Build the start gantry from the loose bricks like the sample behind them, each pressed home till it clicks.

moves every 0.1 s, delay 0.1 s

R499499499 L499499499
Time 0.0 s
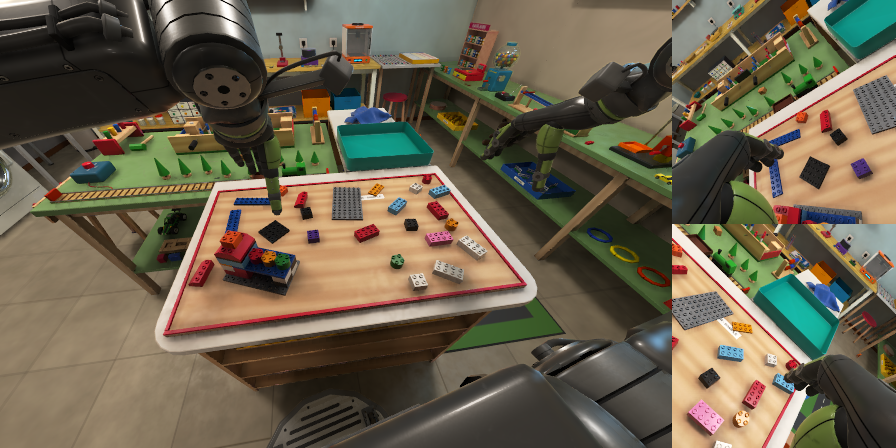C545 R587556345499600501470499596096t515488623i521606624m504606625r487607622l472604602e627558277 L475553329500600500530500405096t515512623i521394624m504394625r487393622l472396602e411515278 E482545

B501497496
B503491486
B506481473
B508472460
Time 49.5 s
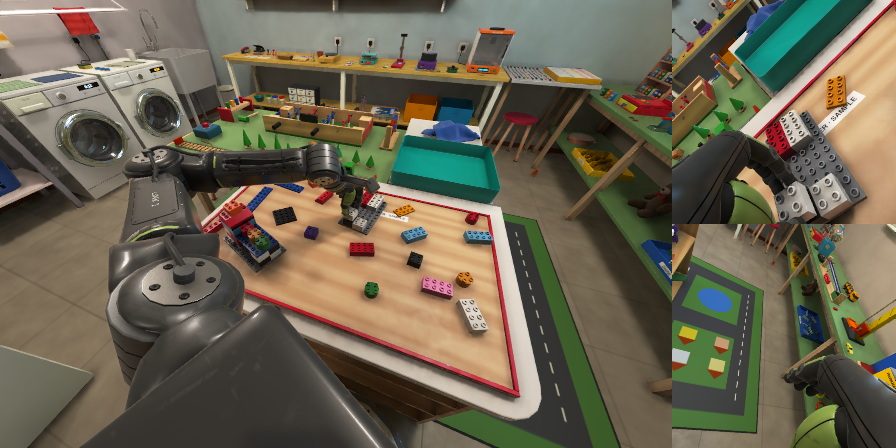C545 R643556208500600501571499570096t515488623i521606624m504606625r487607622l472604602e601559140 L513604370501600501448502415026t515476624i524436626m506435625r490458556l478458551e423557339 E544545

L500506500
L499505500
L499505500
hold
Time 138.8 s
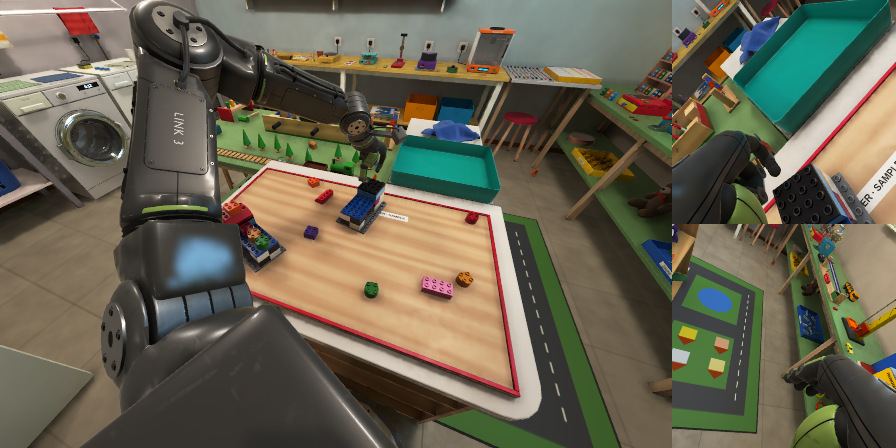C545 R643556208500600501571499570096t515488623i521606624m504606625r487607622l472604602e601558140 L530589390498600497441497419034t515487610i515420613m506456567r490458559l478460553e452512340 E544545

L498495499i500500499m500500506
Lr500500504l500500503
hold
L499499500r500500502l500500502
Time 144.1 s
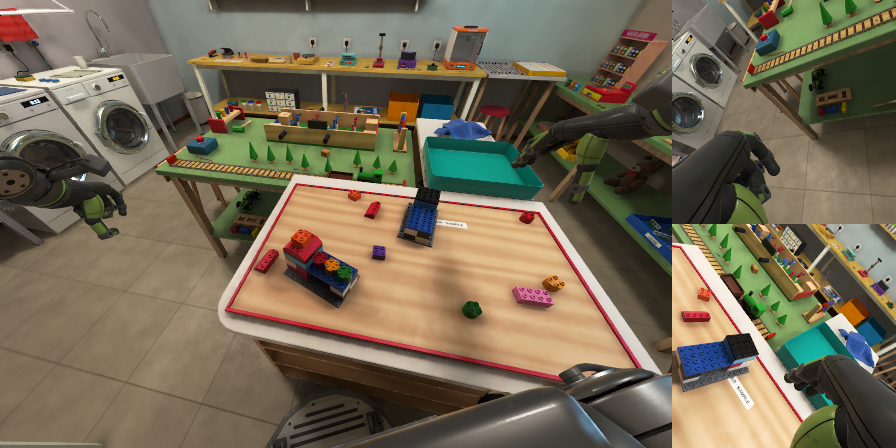C545 R589556344499600501472499596096t515488623i521606624m504606625r487607622l472604602e628558274 L375587331502600496543496410033t515486610i515420611m506456574r490459566l478460559e382512238 E483545

E444500
hold
hold
hold
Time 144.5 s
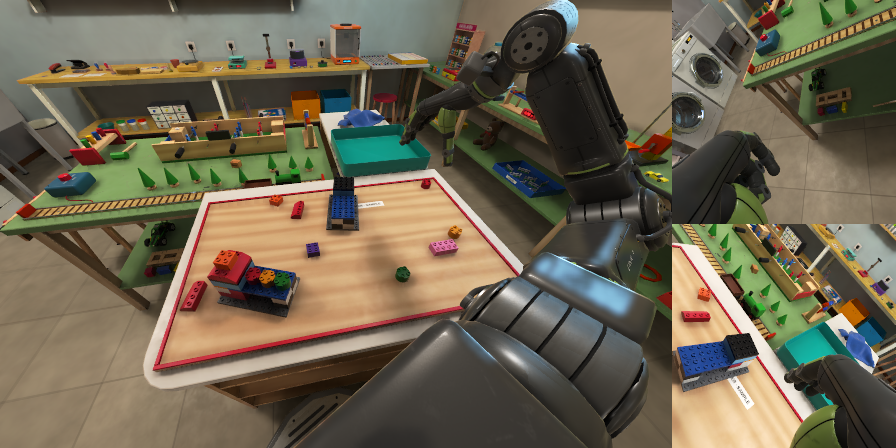C545 R550556365499600501444499583096t515488623i521606624m504606625r487607622l472604602e608559312 L350587286503600497569496428033t515486610i515420611m506456574r490459566l478460559e385512201 E465545

hold
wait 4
Ri501500500m501500500r500484501l500495502
Ri502500500r500456492l502471507
Ri502500500m502500500r502438465l506442491
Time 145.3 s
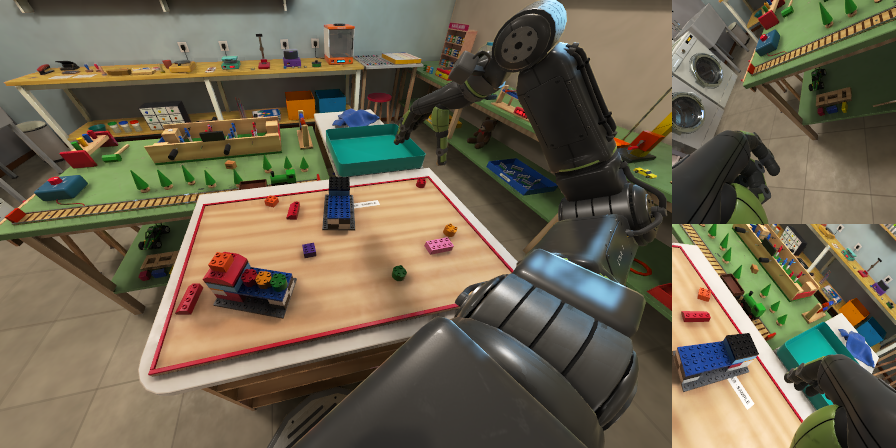C545 R548556366499600501443499582096t515488623i521606624m504606625r487603622l472603603e607558313 L349587284503600497570496428033t515486610i515420611m506456574r490459566l478460559e386512199 E464545

Rr503452448l507442463
Rr502478458l505467455
Rr501497480l501493467
Rr500500495l500500489
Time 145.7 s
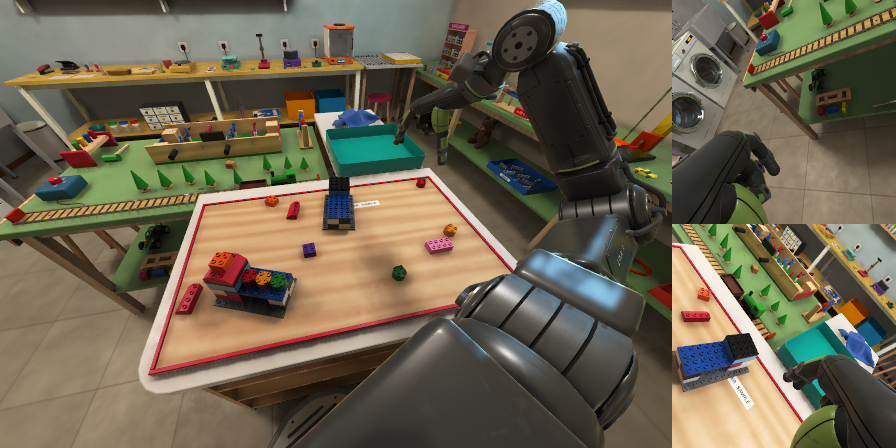C545 R548556366499600501443499582096t515488623i523606624m506606625r490539574l479538574e607558313 L349587284503600497570496428033t515486610i515420611m506456574r490459566l478460559e386512199 E464545

Rt500503501i501496501m500496500r500501495l500500495
R503503504500502500500t500512501i501485501m500488500
R507508511500505500500m500488500
R513518522500510500500t500513500i500489500m500488500
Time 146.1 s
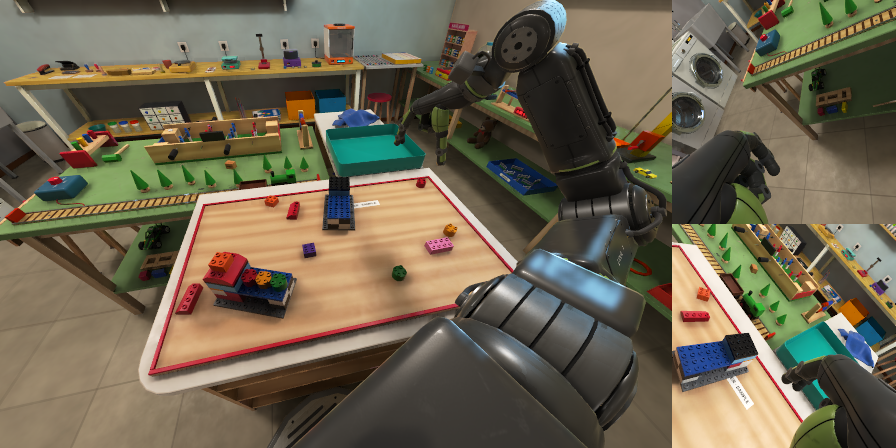C545 R549556367499600501444499583094t515492624i524599626m506602625r490540567l478539560e607559313 L349587284503600497570496428033t515486610i515420611m506456574r490459566l478460559e386512199 E464545

R520528534500515500500t500511500i500489500m500488500
R526535543500519500500t500513500i500489500m500488500
R528538547500521500500t500505500i500499500m500499500
R529539548500521500500t501517499i499494500m500494499r500500499l501501498
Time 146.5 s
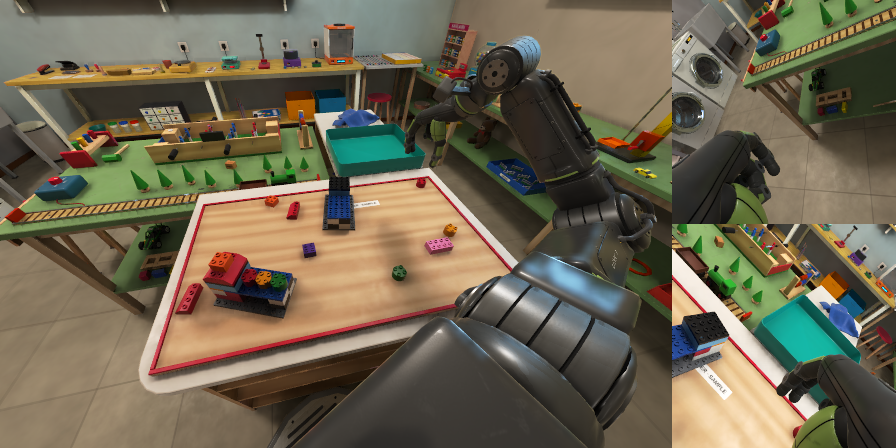C545 R557567380499600500462500592061t515508624i524583626m506585625r490540566l478539560e607563312 L349587284503600497570496428033t515486610i515420611m506456574r490459566l478460559e386512199 E464545

R529540549501521500500t500501500i500499500m500498500r500500501l501500500
R528539546501521499500t501515498i499489499m500490499r500500499l500500499
R525537543501520499500t499496500i500500499m500498500r500500501l500500501
R522533537501517500500i500501500
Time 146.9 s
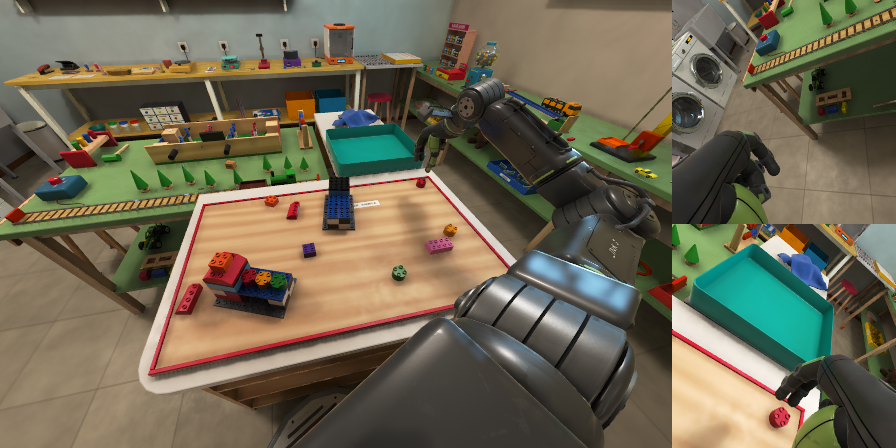C545 R569585401499600499492501600047t516517624i524578625m506580625r490540566l479539559e607559313 L349587284503600497570496428033t515486610i515420611m506456574r490459566l478460559e385512199 E464545

R519529530502514500500e488464513
R513525522502511500500e485475515
R507522515501508500500
R504516508501505500500
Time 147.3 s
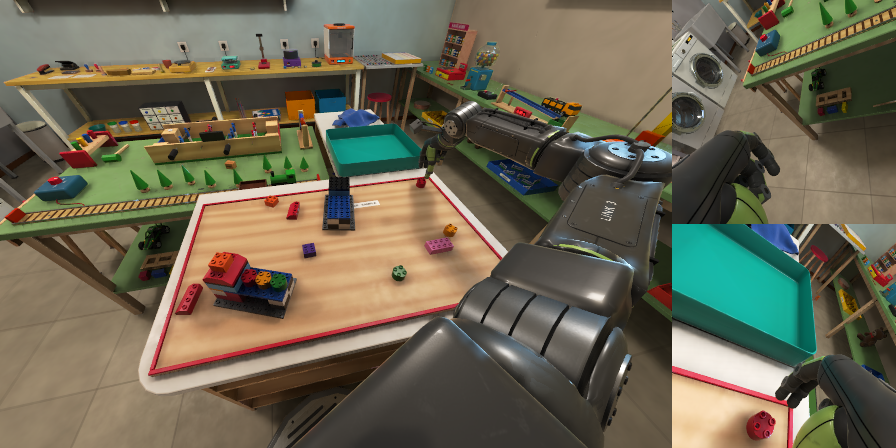C545 R578599415499600500513501599050t515514624i524579625m506580625r490540566l479539560e602544319 L349587284503600497570496428033t515486610i515420611m506456574r490459566l478460559e386512199 E464545

R502510502
R500504499
hold
hold
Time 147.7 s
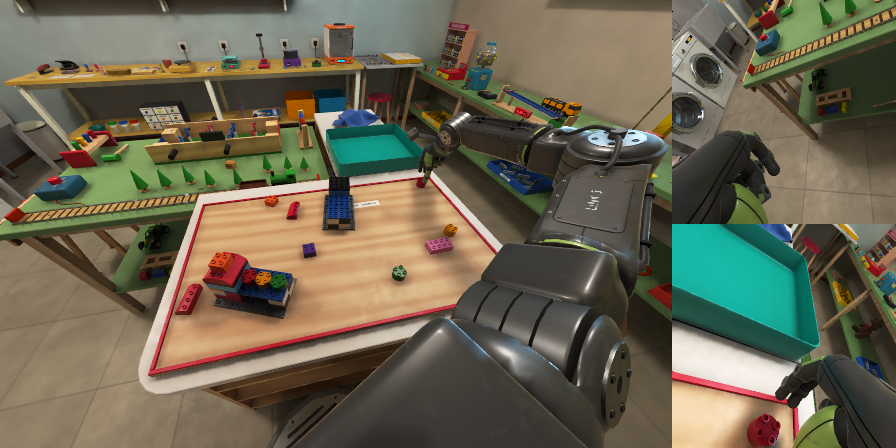C545 R579605417499600500517500598051t515514624i524579625m506580625r490540566l479539560e600542321 L349587284503600497570496428033t515486610i515420611m506456574r490459566l478460559e386511199 E464545

hold
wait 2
R499497498
R499496498
hold
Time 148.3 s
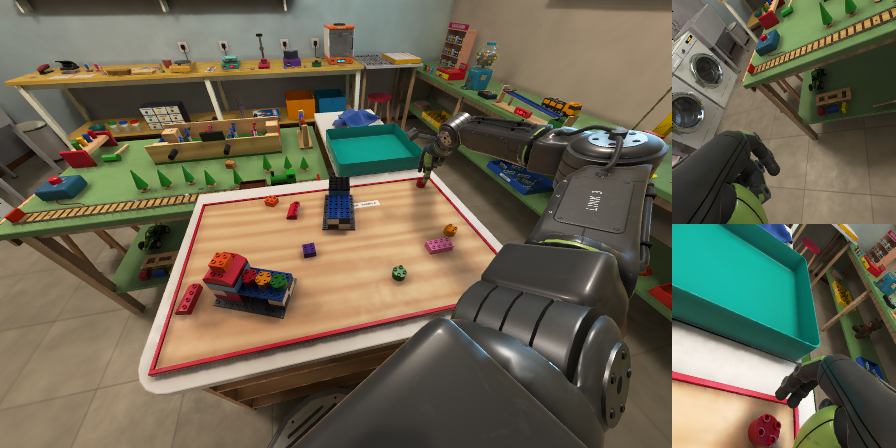C545 R578605417498600500517500599051t515514624i524579625m506580625r490540566l479539560e600542321 L349587284503600497570496428033t515486610i515420611m506456574r490459566l478460559e386512199 E464545

hold
R500508500t500503500i500498500m500498500
R500516500t500505500i500495500m500496500
R500515500t500505500i500495500m500496500
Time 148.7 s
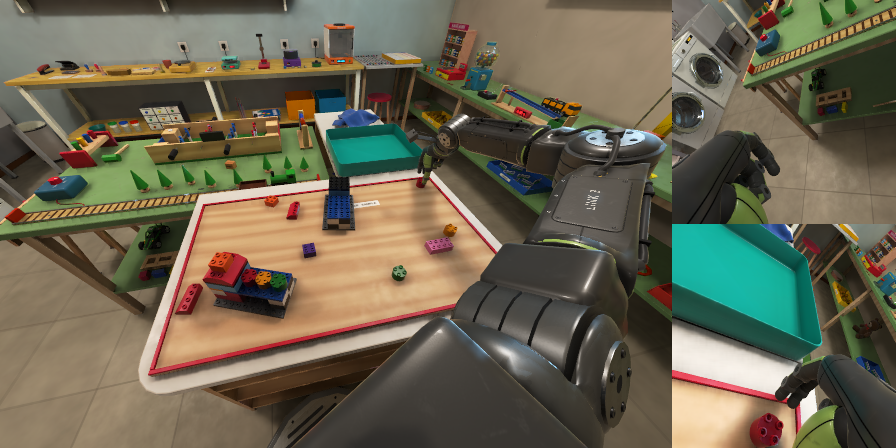C545 R578607417499600500517500599048t515515624i524579625m506579625r490540566l479539560e599542321 L349587284503600497570496428033t515486610i515420611m506456574r490459566l478460559e386512199 E464545

R500509499t500504500i500495500m500496500
R500503499t500504500i500495500m500496500
Ri500495500m500496500
Rt500504500i500495500m500496500
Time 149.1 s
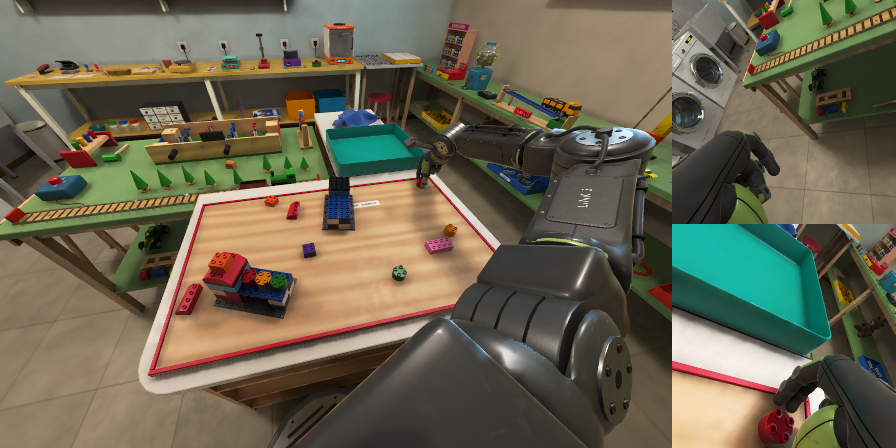C545 R578611417498600500517500598037t515521624i524572625m506573625r490540566l479539560e598542322 L349587284503600497570496428033t515486610i515420611m506456574r490459566l478460559e386512199 E464545

Rt500504500i500495500m500496500
Rt500504500i500495500m500496500
Rt500504500i500495500m500496500
Rt500499500i500499500m500496501
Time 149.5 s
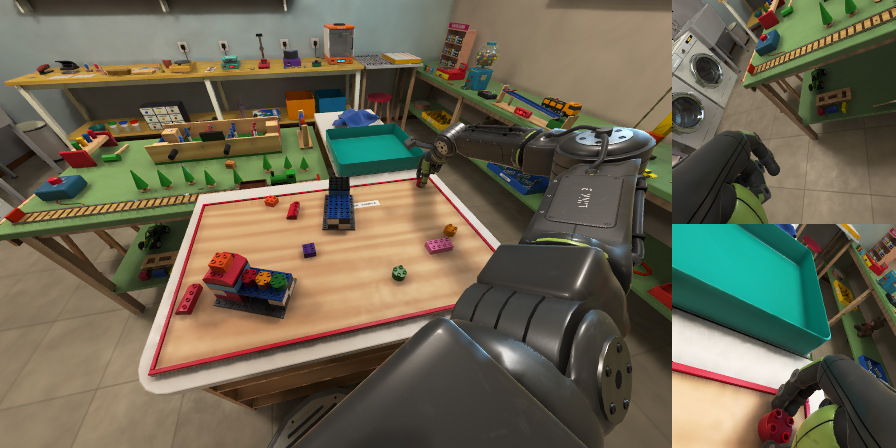C545 R578611417498600500517500599028t515524624i524566626m506568625r490540566l479539560e598542322 L349587284503600497570496428033t515486610i515420611m506456574r490459566l478460559e386512199 E464545

Rm500496501
Rt500504499i500497499m500500499
Rt501512497i499493498m500498498r500500498l500500498
R499497499t501512498i499494499r500500497l501500497
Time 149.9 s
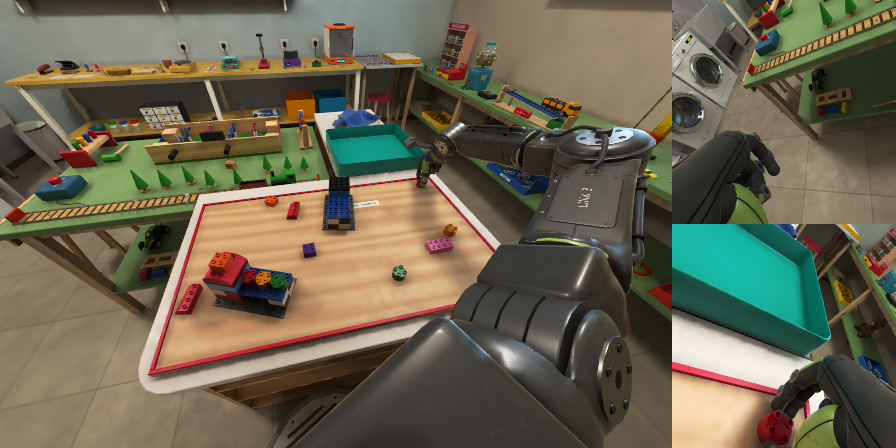C545 R578611417498600500517500599027t515524624i524565625m506567625r490540566l479539560e598542323 L349587284503600497570496428033t515486610i515420611m506456574r490459566l478460559e386512199 E464545

R498491498500499500500t501511498i499494499m500496499
R495483496500496500500t501512498i499493498m500495499r500500497l501501497
R482476490500487500500t501513497i499492497r500500497
R468472482500478500500t501514497i499491498m500494498l500500498
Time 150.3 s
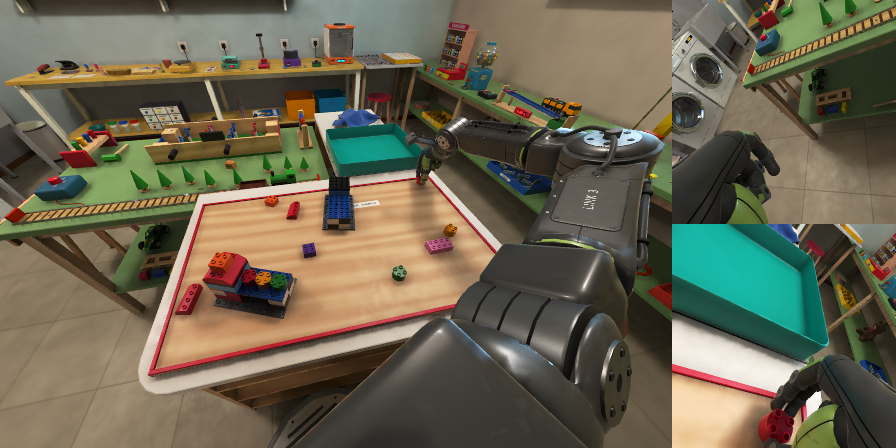C545 R577606416499600500512500599025t515526624i524565626m506567625r490540563l479540556e599542321 L349587284503600497570496428033t515486610i515420611m506456574r490459566l478460559e386512199 E464545

R456471476500471500500t502514497r500500497l500500498
R449474474500467500500t502516496i499491498m500493498l500500498
R446477473499465500500t502518495i498490497m500492497r500501497l500501498
R446479472499464501500t503519495i498489497l500501498
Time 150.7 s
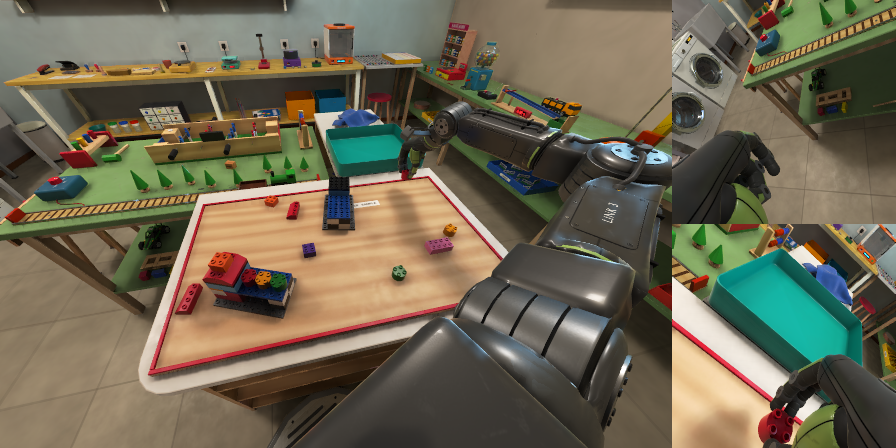C545 R557595407499600500469500595025t514526624i524564626m506566625r490540559l479540553e603545318 L349587284503600497570496428033t515486610i515420611m506456574r490459566l478460559e385512199 E464545

R445479471499464501500r500501498l500501498
R445481471499464501500r500501498
R444483471499464501500i498489496l500501499e482480513
R444486471499464501500
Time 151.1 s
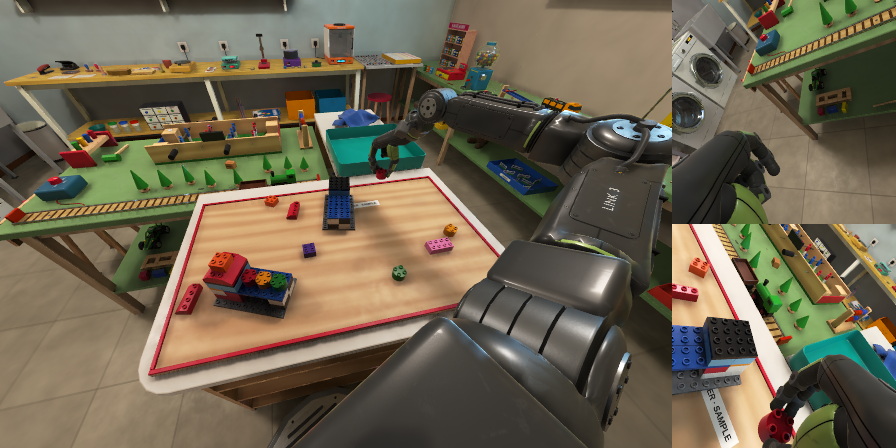C545 R534587395500600499425501566024t515526624i524564626m506566625r490541557l478541551e600538320 L349587284503600497570496428033t515486610i515420611m506456574r490459566l478460559e386512199 E464545

R446491472499465501500r499502499
R450496474499467501500
R458505478499472501500
R467513482499478500500
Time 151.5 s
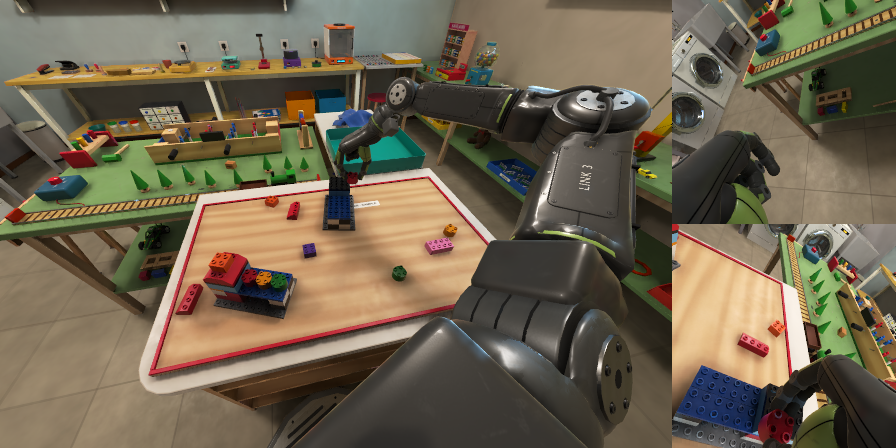C545 R512585384501600498402501521024t515526624i524564625m506566625r490543556l478542551e589531327 L349588284503600497570496428033t515486610i515420611m506456574r490459566l478460559e386512199 E464545

R481519489500487500500
R493521495500494501500
R499517498
R501510500
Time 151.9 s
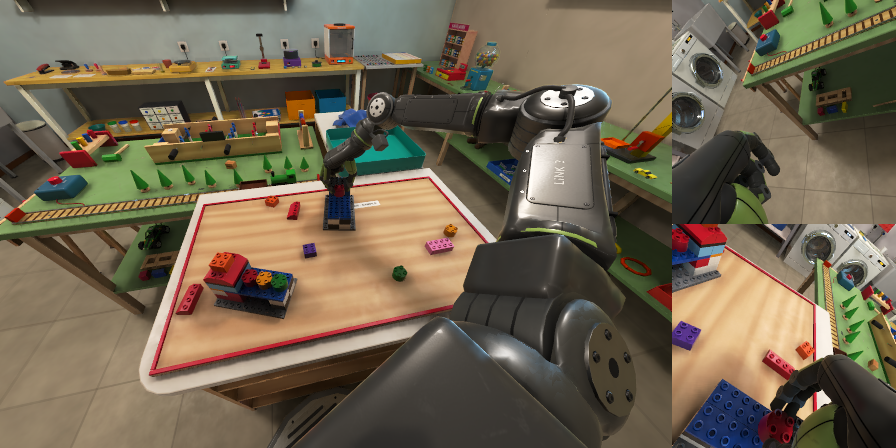C545 R505593380501600498400501503024t515526624i524564625m506566625r490543556l478542551e582531332 L350588284503600497570496428033t515486610i515420611m506456574r490459566l478460559e386511199 E464545

R500504499500500500500
hold
R500499499
hold
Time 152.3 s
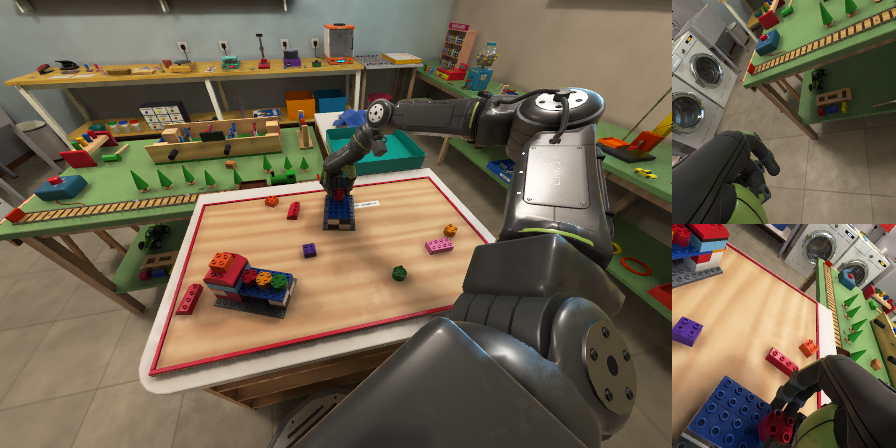C545 R505595380501600498400501503024t515526624i524564625m506566625r490543556l478542551e582532333 L350588284503600497570496428033t515486610i515420611m506456574r490459566l478460559e386512199 E464545

hold
hold
hold
R501499499
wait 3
R501502502
R501505504500501501500
R501504503
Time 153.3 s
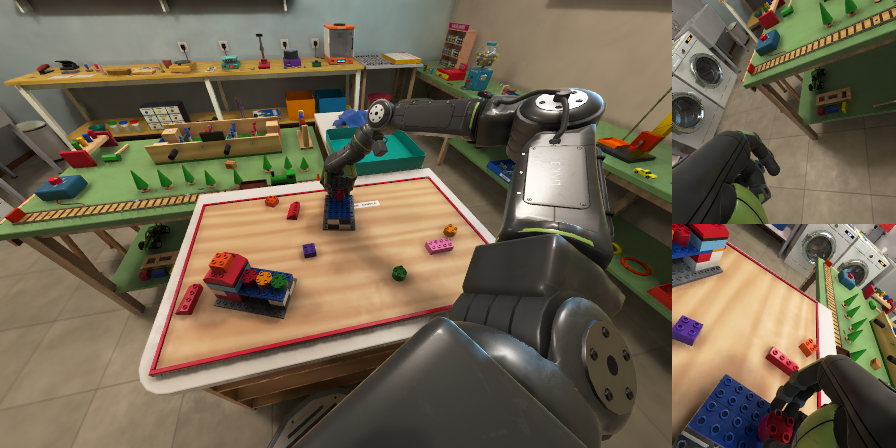C545 R505596380501600498400501504024t515526624i524564625m506566625r490543556l478542551e582533333 L350588284503600497570496428033t515486610i515420611m506456574r490459566l478460559e386512199 E464545

R501502501
R500504500
R500506499
R500505499
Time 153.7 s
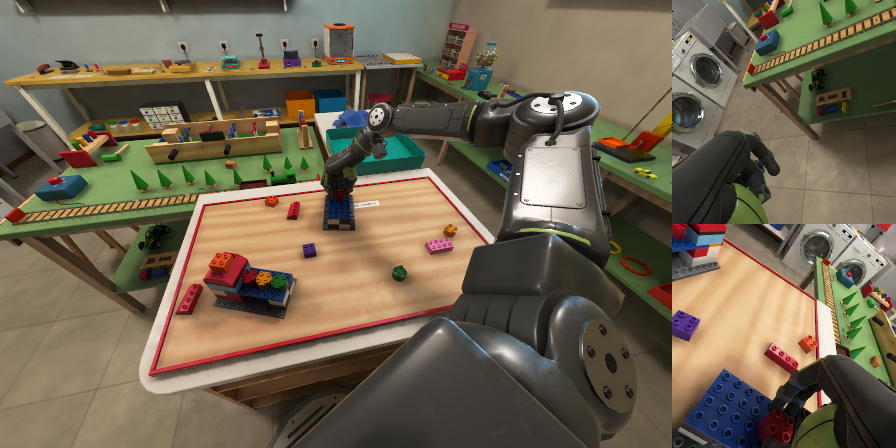C545 R505598381500600498400500505024t515526624i524564625m506566625r490543556l478542551e581534333 L350588284503600497570496428033t515486610i515420611m506456574r490459566l478460559e386512199 E464545

hold
hold
R501502499
R501503499t503523493i498488496m500491497
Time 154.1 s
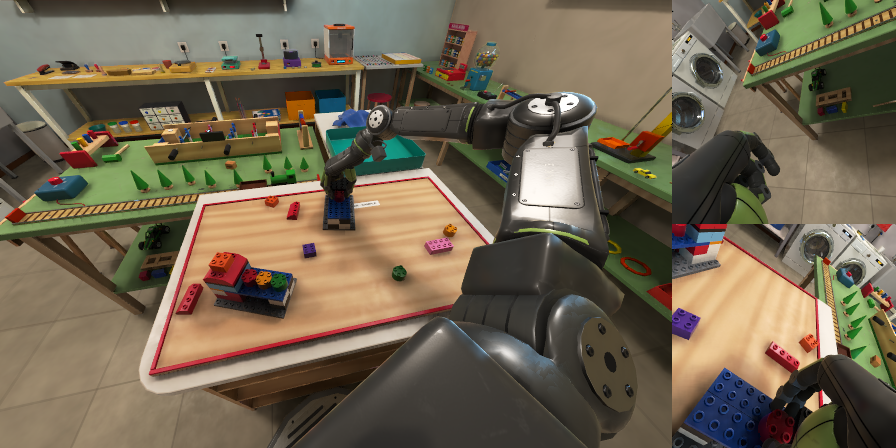C545 R505599382500600498400500504024t515526624i524564625m506566625r490543556l478542551e581534334 L349588284503600497570496428033t515486610i515420611m506456574r490459566l478460559e386512199 E464545

R502508498t504531489i498484495m499487495
R503514497499500499500t504532488i498483494
R504518496498499498500
R504522495t503532488m500487495
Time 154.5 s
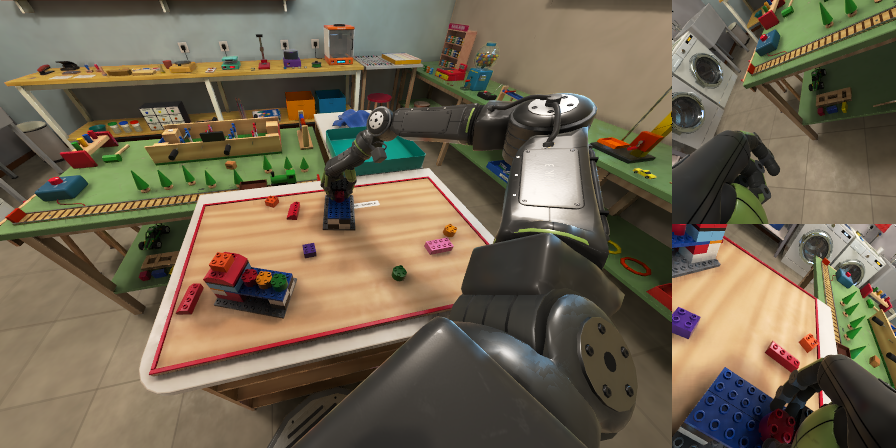C545 R505599382500600498400500505023t515526624i525563625m505565624r490543556l478542551e581534334 L349588285503600497570496428033t515486610i515420611m506456574r490459566l478460559e386512200 E464545

hold
R505521496
hold
hold
R503509498499500499500t502517496i498492498m500493498
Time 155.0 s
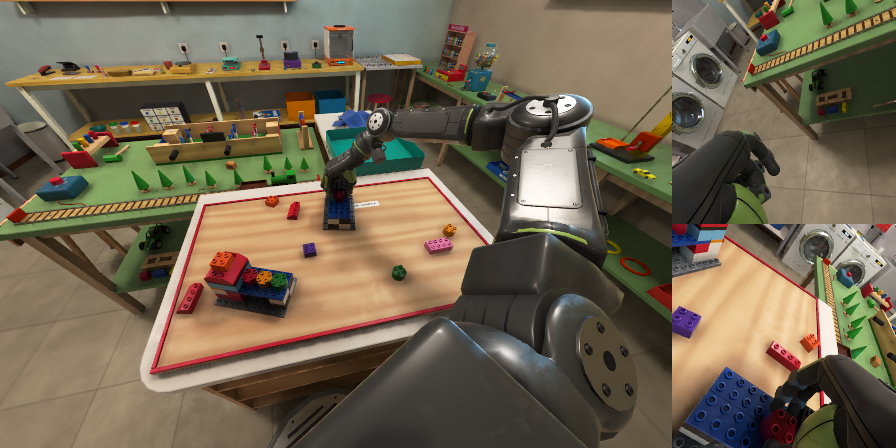C545 R505600382500600499400500504022t514526624i525562625m505565624r490543556l478542551e581535335 L349588285503600497570496428033t515486610i515420611m506456574r490459566l478460559e386512200 E464545

R501498500t500499500i500499500m500499500
R500497500499500500500t500498500i500502500m500502500
R501497499t500496500i500503500m500504500
R501491498t500496500i500509500m500507500r500499502l500499501
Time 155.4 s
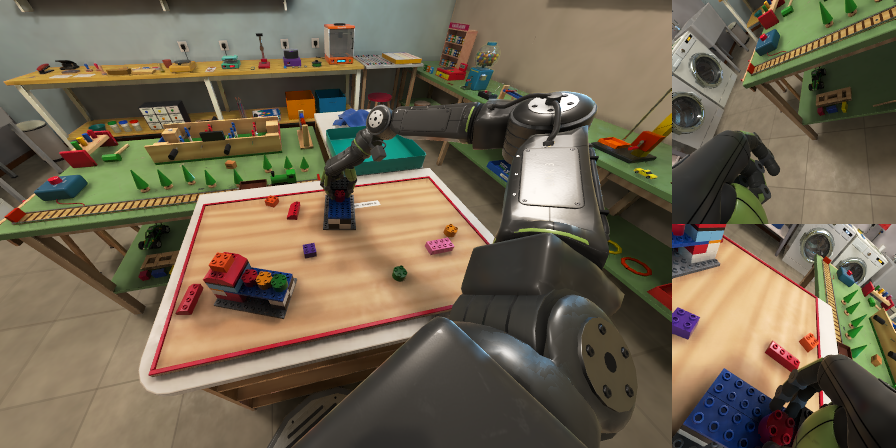C545 R505599381500600498400501505027t514523624i525564625m505566624r490543556l478542551e581534333 L350588284503600497570496428033t515486610i515420611m506456574r490459566l478460559e386512199 E464545

R503483498501499500500t500496500i499509500m500507501r501497503l501498505
R515477495501497500500t500498500i499506500m501504501r500499505l500499503
R530477491500495500500r500499503l501499506
R545484486500493500500r500501504l501499504
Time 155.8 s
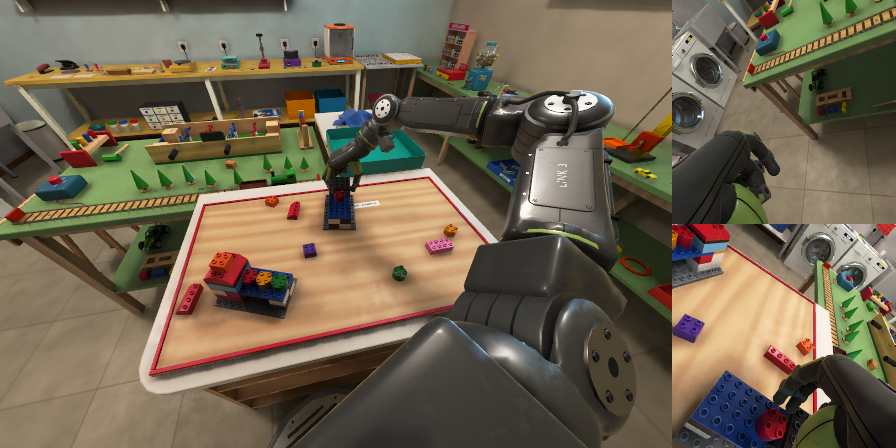C545 R510592380500600499400500502039t514520624i524573625m506574625r490541560l478540554e584533331 L350588284503600497570496428033t515486610i515420611m506456574r490459566l478460559e386511199 E464545

R555494483500491500500r500499505
R558501482500490500500t501501500r500499505l500500502
R558504483500490500500r500499503l500500501
R558505483499490500500l500500501
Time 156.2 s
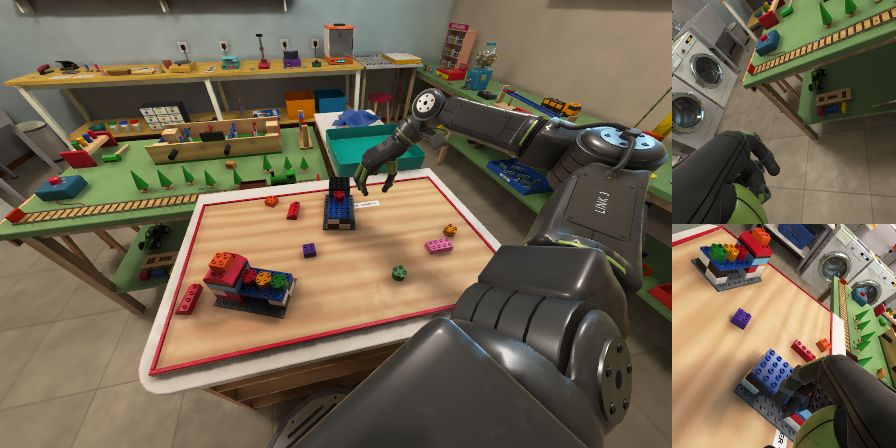C545 R532590374500600500401500489039t515520624i524573625m506573625r490540565l479539559e599542322 L349587284503600497570496428033t515486610i515420611m506456574r490459566l478460559e386512199 E464545

R558506482499490500500
R557507482500490499500
R557509483500491499500
R555510483500491499500e509527481
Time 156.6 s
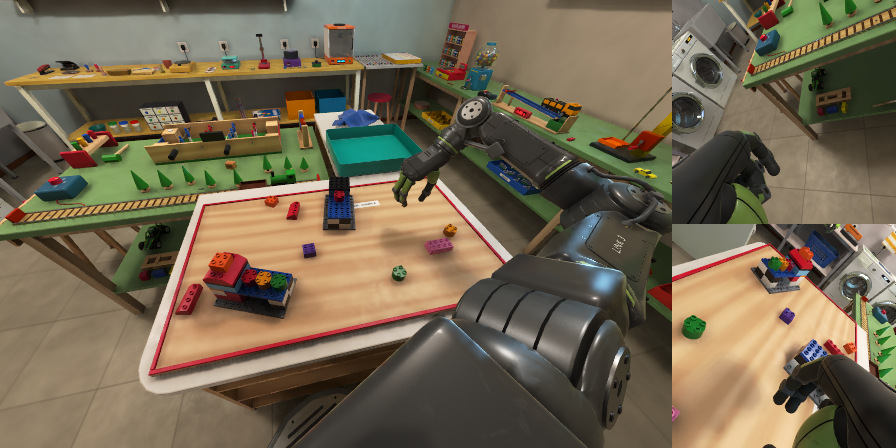C545 R557593367499600500403500475038t515520624i524573625m506573625r490540566l478539559e608558311 L349587284503600497570496428033t515486610i515420611m506456574r490459566l478460559e385512199 E464545

R551511484500491499500e507520483
R543512487500493499500e505514487
R535513489500494499500e504510489
R526514492500495499500e504504491
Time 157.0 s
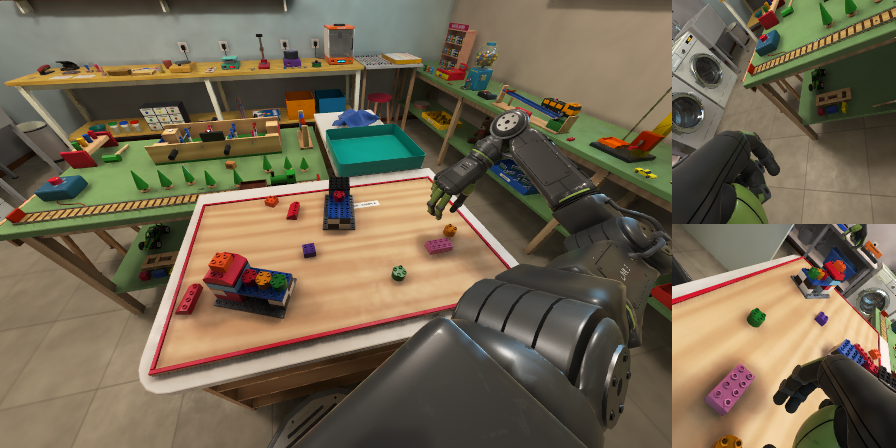C545 R577598361499600501407500464038t515520624i524573625m506573625r490540566l478539559e611568303 L349587284503600497570496428033t515486610i515420611m506456574r490459566l478460559e385512199 E464545

R517514495e504499493
R508511497499498500500e503497495
R503507498e501499498
R500503499500500499500
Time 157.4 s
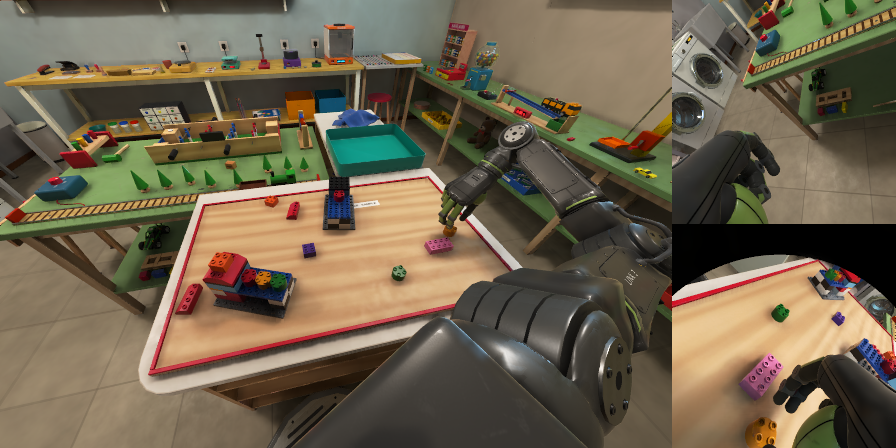C545 R584604359499600500408499460038t515520624i524573625m506573625r490540566l478539559e613569300 L349587284503600497570496428033t515486610i515420611m506456574r490459566l478460559e385511199 E464545

hold
hold
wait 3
R499499500
R498499500
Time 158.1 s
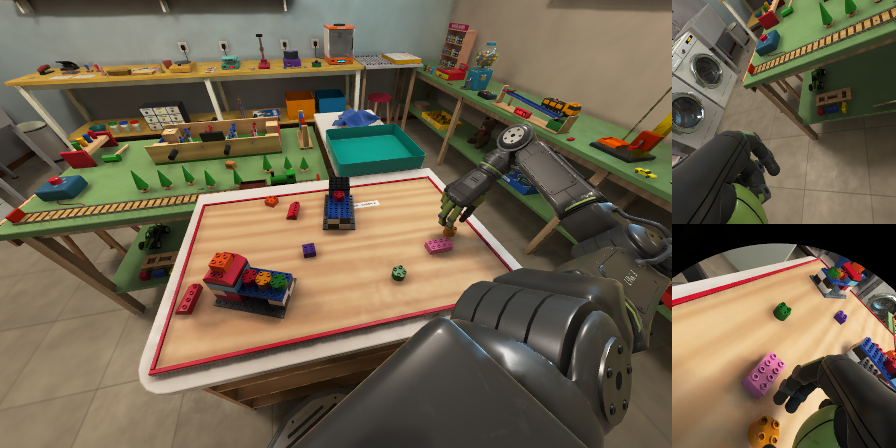C545 R584604359500600500408500460038t515520624i524573625m506573625r490540566l478539559e613569300 L349587284503600497570496428033t515486610i515420611m506456574r490459566l478460559e385512199 E464545

hold
hold
hold
R500509499t500497500i500503500m500503500
R500517499
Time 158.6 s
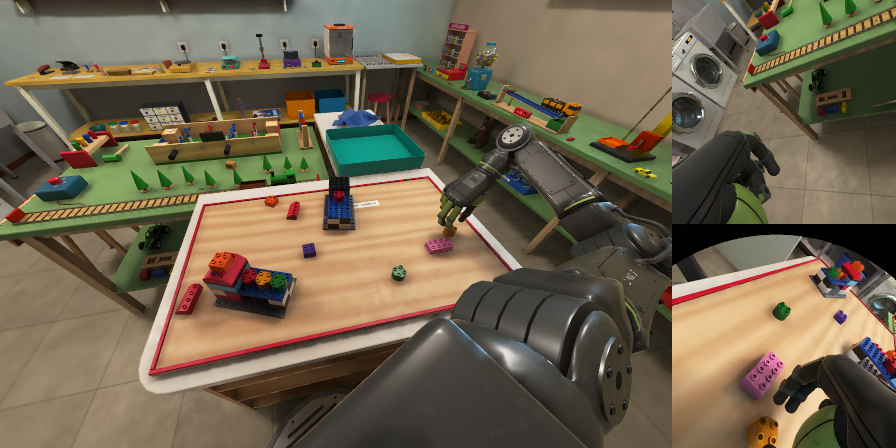C545 R583604359500600500408500460038t515520624i524573625m506573625r490540566l478539559e613569300 L349587284503600497570496428033t515486610i515420611m506456574r490459566l478460559e385512199 E464545

R500516499500500501500m500502500
R500509500
hold
R499500499
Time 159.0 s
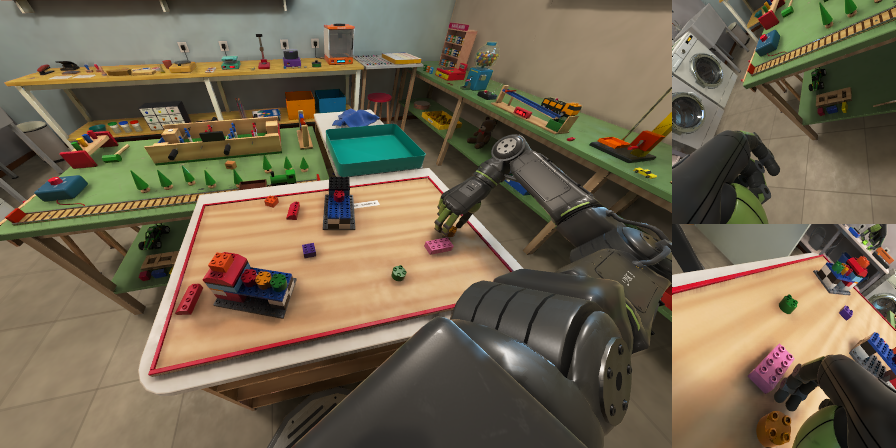C545 R583611359499600500408499460044t515518624i524576625m506576625r490540566l478539559e613570299 L349587284503600497570496428033t515486610i515420611m506456574r490459566l478460559e385512199 E464545

R499499499
hold
Rt500505500i500495500m500495500
hold
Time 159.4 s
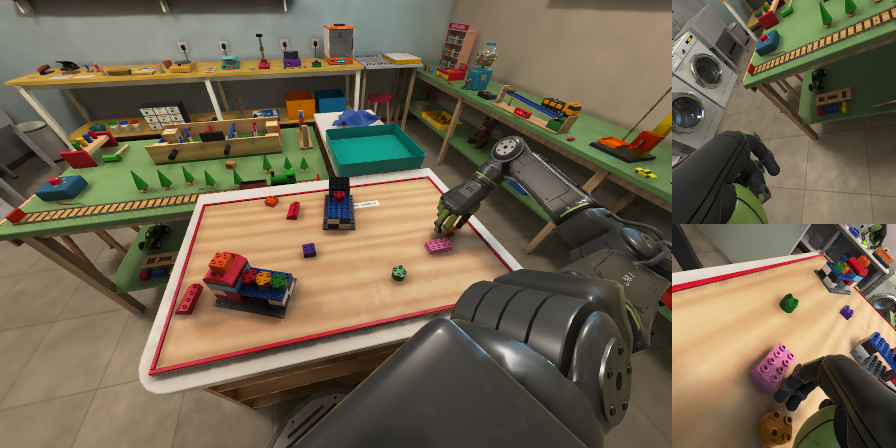C545 R583611359499600500408499460043t515518624i524576625m506576625r490540566l478539559e613571299 L349587284503600497570496428033t515486610i515420611m506456574r490459566l478460559e385512199 E464545

Rt500505500m500495500
Rt500504500i500496500m500495500
Rt500503500i500496500m500495500
Rt500503500i500496500m500495500
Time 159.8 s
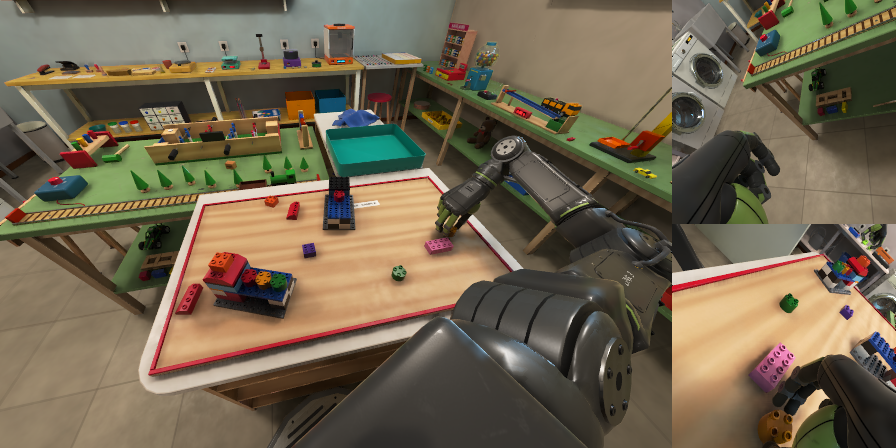C545 R583611359499600500408499460031t515524624i524570625m506569625r490540566l478539559e613571299 L349587284503600497570496428033t515486610i515420611m506456574r490459566l478460559e385512199 E464545

Rt500503500i500496500m500495500
Rt500499500i500496500m500501500
Ri500496500
Rt500501500i499500500m500498499
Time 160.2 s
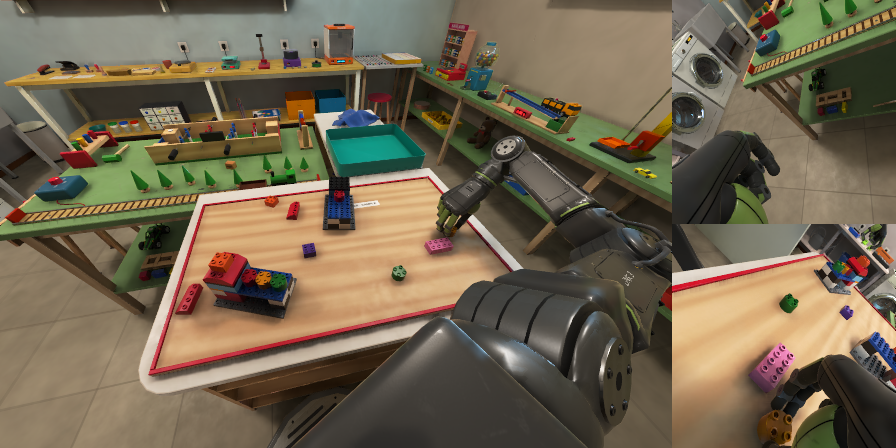C545 R583611359499600500408499460028t515523624i524566625m506567626r490540566l478539559e613571299 L349587284503600497570496428033t515486610i515420611m506456574r490459566l478460559e385512199 E464545

Rt501509498i499498499m500494498r500500499l500500499
Rt501513497i499497499m500493498r500500497l501500497
Rt501511498m500495499
Rt500511498i500495499m500494498r500500497
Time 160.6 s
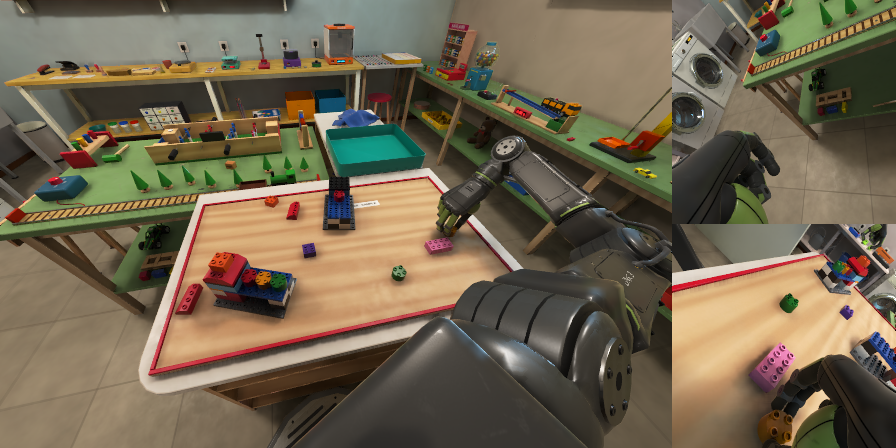C545 R583611359499600500408500460026t516525624i523565625m507566625r490540564l479539558e613571299 L349587284503600497570496428033t515486610i515420611m506456574r490459566l478460559e385512199 E464545

Rt500513498m499493498r500500497l501500498
Rt500513497i499494498l500500498
Rt501514496m499492497r500500497l500500498
R500498500i499494498r500500497l500500498
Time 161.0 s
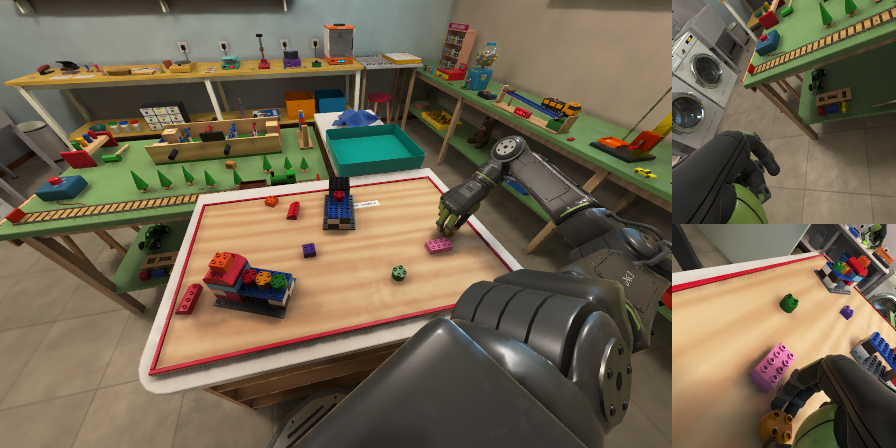C545 R583611359499600500408499460025t515526624i524565625m506566625r490540561l479539555e613571299 L349587284503600497570496428033t515486610i515420611m506456574r490459566l478460559e385512199 E464545

R498491500t501514496m500491497l500501498
R493483500501502500500t501515496i499493498r500501498l500501498
R477476503501506500500r500501498l500501498
R459473506500510500500
